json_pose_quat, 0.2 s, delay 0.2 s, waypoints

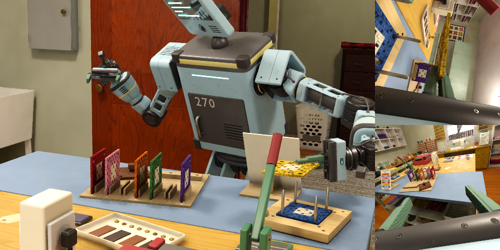R 257 -479 261, 77 62 -16, 63 -78 1, 110. L 542 570 154, 73 -68 -9, 4 -10 99, 6. Base. Camera 1864 1159 548, -79 -58 -20, -60 80 2
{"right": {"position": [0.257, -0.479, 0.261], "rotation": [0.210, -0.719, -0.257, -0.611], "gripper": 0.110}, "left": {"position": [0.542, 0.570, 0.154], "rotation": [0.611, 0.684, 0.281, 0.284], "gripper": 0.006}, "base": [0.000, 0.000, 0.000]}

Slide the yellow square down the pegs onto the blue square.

{"left": {"position": [0.523, 0.607, 0.116], "rotation": [0.640, 0.651, 0.289, 0.287], "gripper": 0.000}}
